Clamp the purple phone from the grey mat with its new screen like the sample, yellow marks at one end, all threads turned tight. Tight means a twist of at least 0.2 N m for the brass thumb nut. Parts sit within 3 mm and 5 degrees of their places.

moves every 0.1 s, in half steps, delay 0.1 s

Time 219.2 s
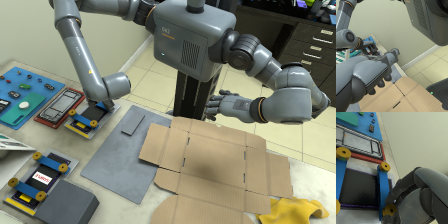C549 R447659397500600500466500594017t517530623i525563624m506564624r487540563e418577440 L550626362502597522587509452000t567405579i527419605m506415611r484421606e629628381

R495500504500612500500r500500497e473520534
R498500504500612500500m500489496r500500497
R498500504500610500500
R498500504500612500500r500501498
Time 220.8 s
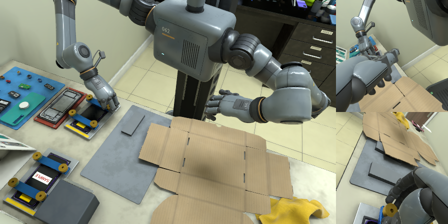C549 R447659398500600500572500430023t516527623i525566624m506567625r487541558e409578490 L550626362502597522587509452000t567405579i527419605m506415611r484421606e629628381

R501500502500496500500m500502500r500500501
R500500503500458500500t500499500r500499504
R498498501500414500500r500499506
R496500498500392500500t501500500r500499506e489510411
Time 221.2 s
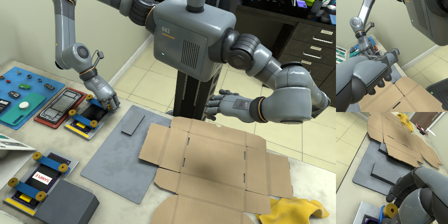C549 R447659398500600500580500440028t516524623i526569624m506569625r487541559e409579488 L550626362502597522587509452000t567405579i527419605m506415611r484421606e629628381

R498500497499388498500r500500504
R499498498499388498500r500500503
R500500500500388500500e512504397
R500500500501386502500
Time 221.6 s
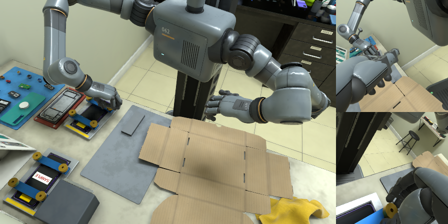C549 R447659398500600499598500519029t517524623i526569624m506570625r487540566e407582469 L550626362502597522587509452000t567405579i527419605m506415611r484421606e629628381

R499500498501386502500
R498500497500388500500e529492422
R499500498500388500500
R500498500500388503500
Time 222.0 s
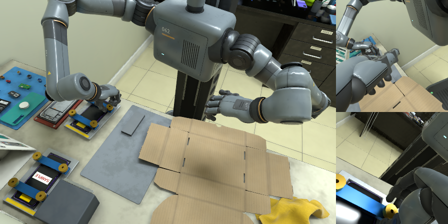C549 R447659397501600500550500586029t517524623i526569624m506570625r487540566e412581449 L550626362503597522587509452000t567405579i527419605m506415611r484421606e629628381

R502500499500388503500
R500500497498388501500e529472469
R500500497498388501500
R502498499498388501500
